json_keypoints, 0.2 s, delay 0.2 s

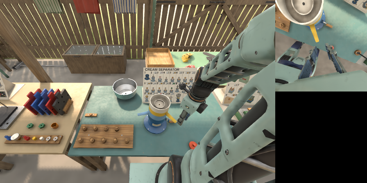R 300 -102 237, 0 1 -100, 63 -78 0, 36. Base. Camera 0 135 766, 69 0 -73, 0 -100 0
{"arm": {"points": [299.4, -102.7, 357.1, 282.2, -80.2, 237.2, 317.2, -123.9, 237.0]}, "base": [0.0, 0.0, 0.000]}

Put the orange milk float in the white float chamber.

{"arm": {"points": [271.5, -165.2, 272.0, 254.5, -143.7, 151.9, 289.1, -187.6, 152.2]}}
